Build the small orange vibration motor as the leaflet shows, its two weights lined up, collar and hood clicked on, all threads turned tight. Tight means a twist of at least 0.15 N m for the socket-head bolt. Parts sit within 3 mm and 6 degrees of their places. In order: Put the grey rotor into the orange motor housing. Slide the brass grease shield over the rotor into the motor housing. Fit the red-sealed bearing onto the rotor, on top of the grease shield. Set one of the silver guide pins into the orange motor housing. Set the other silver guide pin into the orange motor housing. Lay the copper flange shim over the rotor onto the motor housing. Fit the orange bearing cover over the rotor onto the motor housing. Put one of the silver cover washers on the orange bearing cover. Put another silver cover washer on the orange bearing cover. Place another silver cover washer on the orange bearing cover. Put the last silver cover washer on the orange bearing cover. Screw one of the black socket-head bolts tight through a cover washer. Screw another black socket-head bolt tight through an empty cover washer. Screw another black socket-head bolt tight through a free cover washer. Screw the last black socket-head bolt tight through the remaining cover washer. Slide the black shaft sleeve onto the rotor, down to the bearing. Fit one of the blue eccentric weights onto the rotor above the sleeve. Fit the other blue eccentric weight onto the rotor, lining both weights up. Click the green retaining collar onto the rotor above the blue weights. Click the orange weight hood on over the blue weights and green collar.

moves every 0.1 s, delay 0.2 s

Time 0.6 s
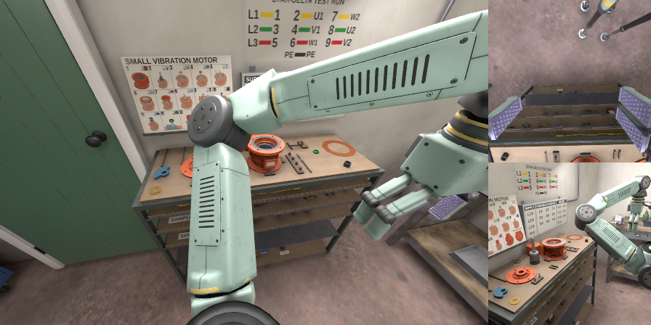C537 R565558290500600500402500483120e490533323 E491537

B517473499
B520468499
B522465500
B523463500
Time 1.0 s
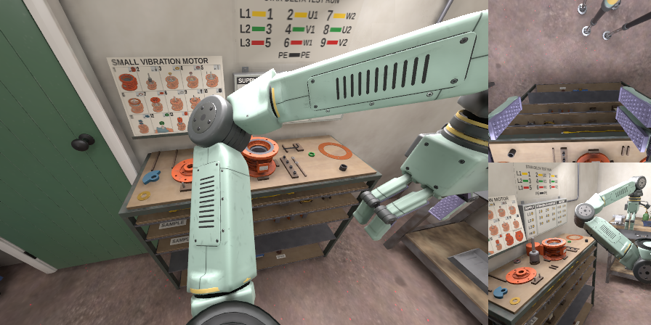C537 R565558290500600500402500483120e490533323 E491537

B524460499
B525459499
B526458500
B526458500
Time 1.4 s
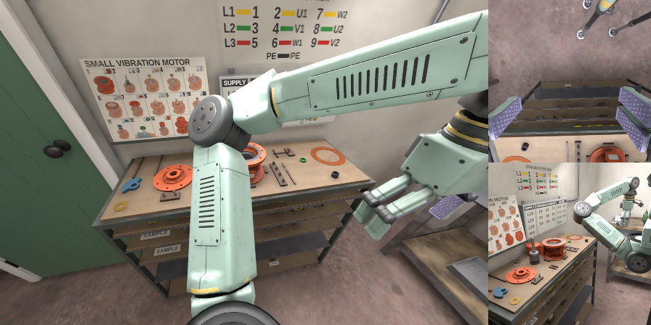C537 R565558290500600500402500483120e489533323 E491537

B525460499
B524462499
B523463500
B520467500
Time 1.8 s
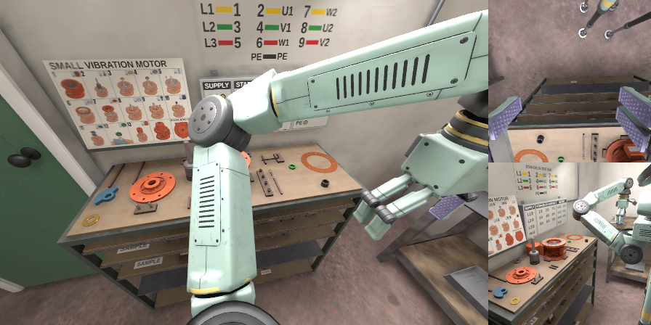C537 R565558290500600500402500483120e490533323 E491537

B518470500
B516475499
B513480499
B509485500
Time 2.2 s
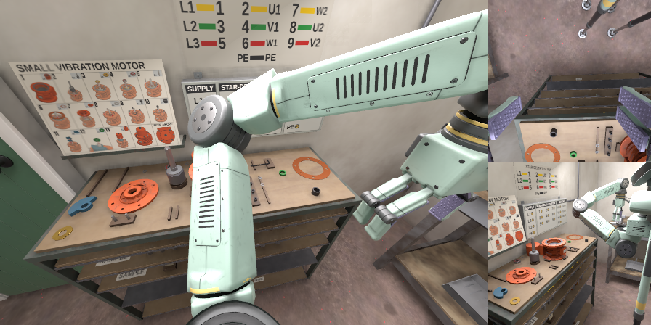C537 R565558290500600500402500483120e489533323 E491537

B505491500
hold
hold
hold
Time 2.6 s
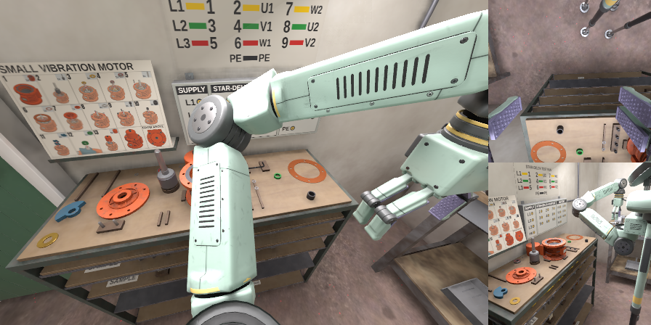C537 R565558290500600500401500483120e489533323 E491537

hold
hold
E508503
E530510
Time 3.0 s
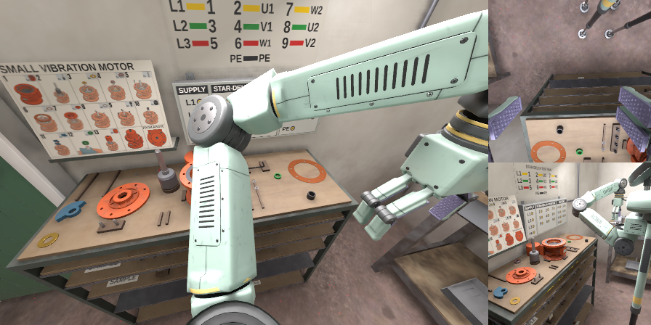C537 R565558290500600500402500483120e490533323 E491537

E555519
E568524
E559520
hold
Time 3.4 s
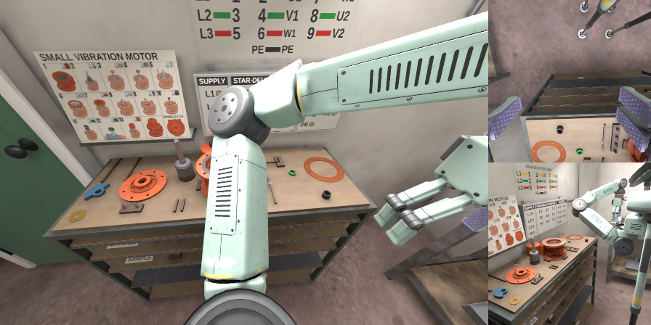C541 R575556278500600500400500501120e507532324 E501541

hold
hold
hold
hold
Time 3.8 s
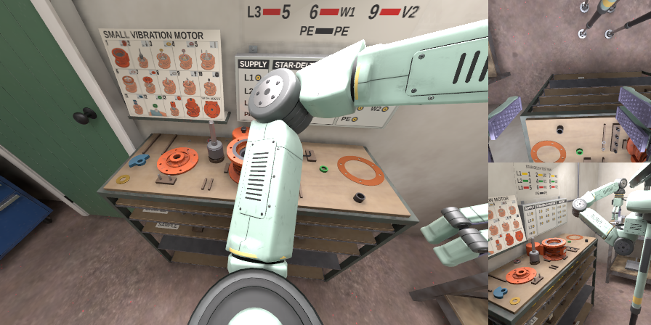C543 R581556269500600500401500513120e518531323 E509543

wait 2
R491500509500493500460
R481500520500486500460
R471499530500480500460
R466499536500476500460
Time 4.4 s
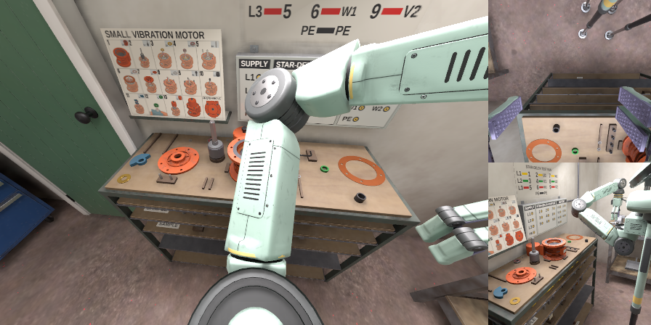C543 R577556273500600500400500503115e512532325 E509543

R465499538500474500460
R464499538500474501460
R463500538500474501460
R463500538500473501460
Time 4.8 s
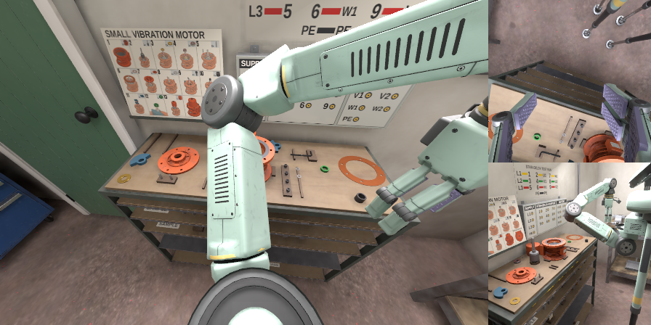C543 R561555289501600499406500466080e490536326 E509543

R464499538500473501466e449503484
R464499538501474501500e449497477
R463499539501473501500e452497474
R464499538501474501500e459497474
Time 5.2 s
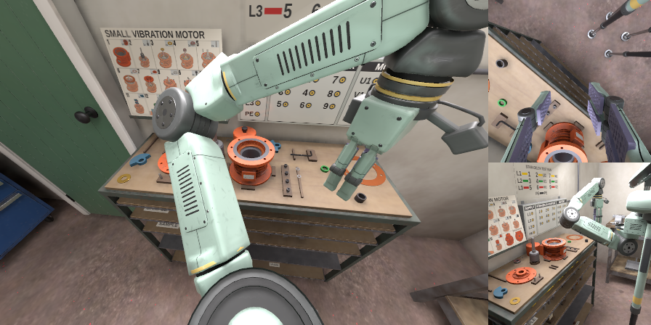C543 R545555305500600499427500431044e467538319 E509543

R464499539501474501500e464497473
R464499538501474500500e469497473
R464500538500473500500e474497475
R464500539500473500500e480497479
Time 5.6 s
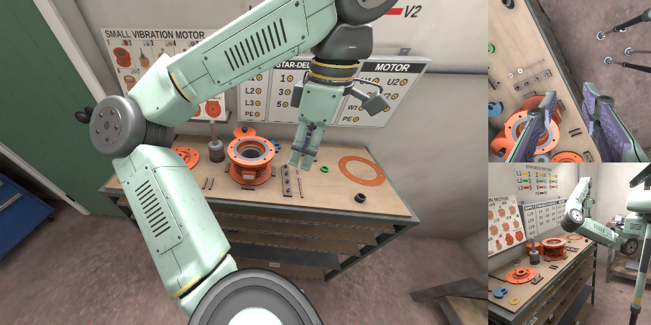C543 R529555322500600500459500409037e451537307 E509543

R464499539501474501500e484497482
R464499539501474501500e488497484
R465499538501474501500
R465499538501474501500
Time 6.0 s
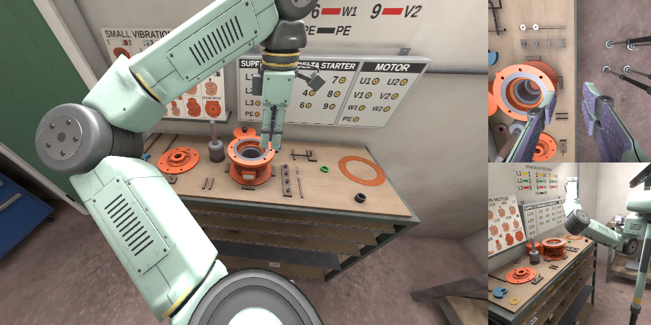C543 R512554338500600499499499400037e443536299 E509543

R464499539501473500500
R465500538501474500500
R465500539501474501500
R465500540501474501500
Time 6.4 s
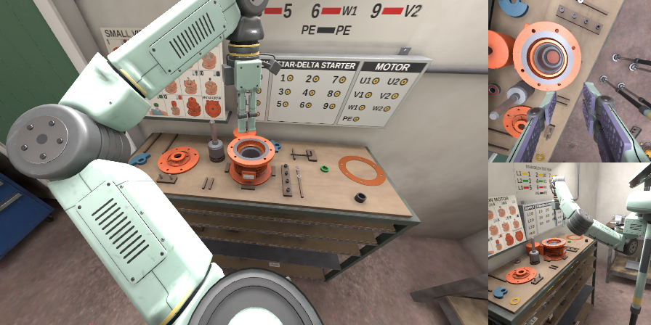C543 R496554354501600499538499407037e442535296 E509543

R466499539501474501500
R465499540501473501500
R465499539501474501500
R466500539501474501500
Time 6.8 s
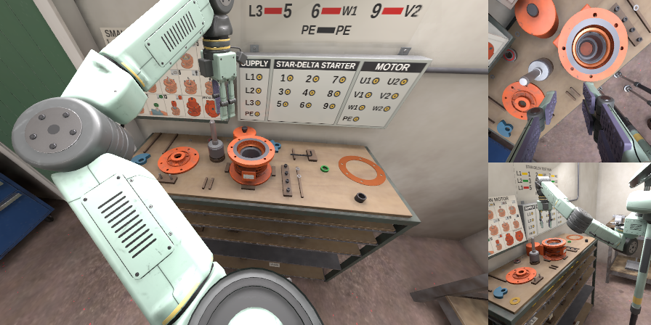C543 R480554370500600499571499429037e445533299 E509543

R474506531502480501500
R483510521502486501500
R493507510
R499503504501498500500
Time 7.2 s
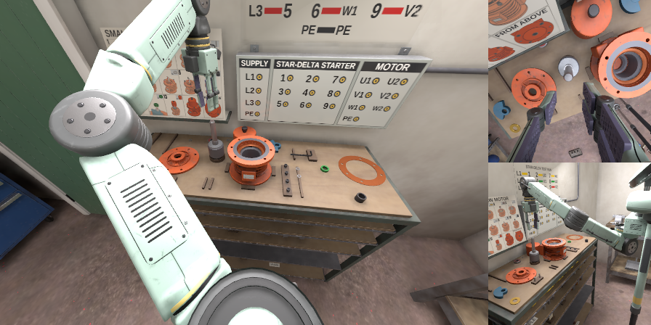C543 R467556383500600499589500455037e450534304 E509543

hold
R501500501
R501500501500501501492
R503506501
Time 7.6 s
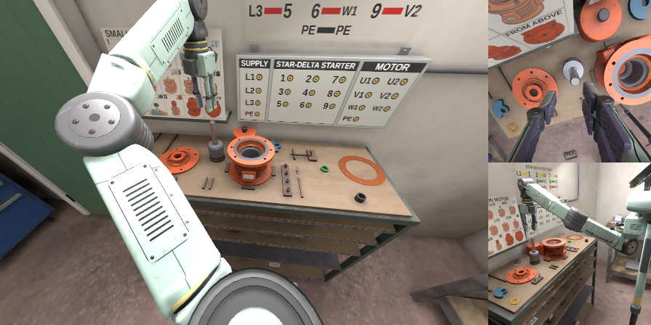C543 R467557384500600500590500456037e450535304 E509543

R505512501
R505516501
R505517501
R506517501
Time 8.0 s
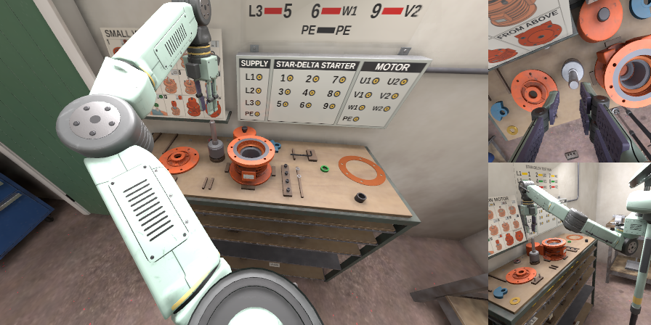C543 R469561384499600500590501456029e449536304 E509543

R505517501
R503520500
R501524500
R500527500
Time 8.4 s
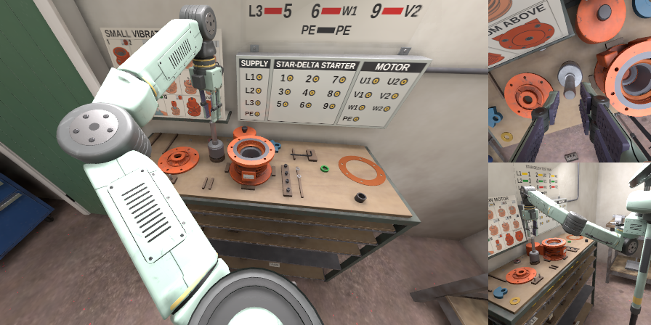C543 R471569385499600500590501456029e446540304 E509543

R500529500
R499529500
R499527500
R500521500
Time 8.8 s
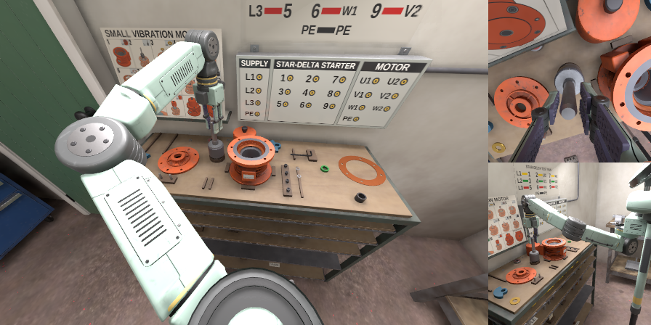C543 R470582385499600500590501456029e442546303 E509543

R500515500
R500507500
hold
hold
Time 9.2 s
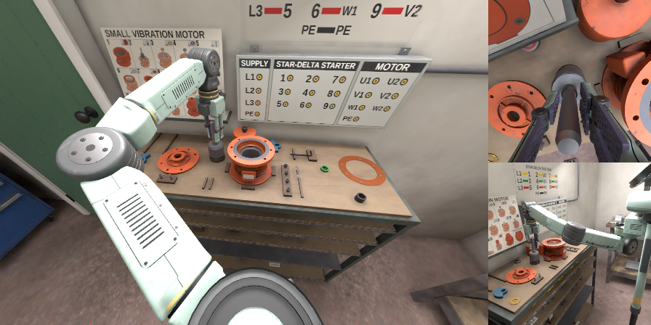C543 R471588385499600500590501456029e440549303 E509543

R500499500500500500471
hold
R500500500
hold
hold
